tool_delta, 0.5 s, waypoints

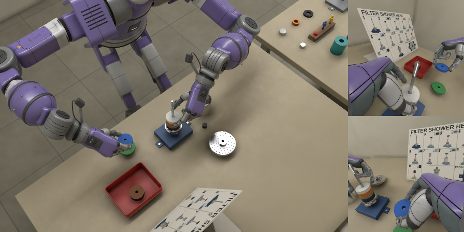R -181 1018 560, 45 77 46, 71 0 -70, 25, tips 16 18 124, 15 74 125, 7 44 66, -10 41 59. L -15 1016 652, -64 76 -4, -8 -1 100, 34, tips 16 -13 125, 15 -79 125, 7 -44 67, -10 -41 59. Base. Camera 1142, -2 84 54, 100 2 0

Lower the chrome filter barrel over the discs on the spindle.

R623525485517500479485t500506499i501493499m500500500r500500500 L451529436500500500509t499506500i500493500m500500507r500501507 B500500500
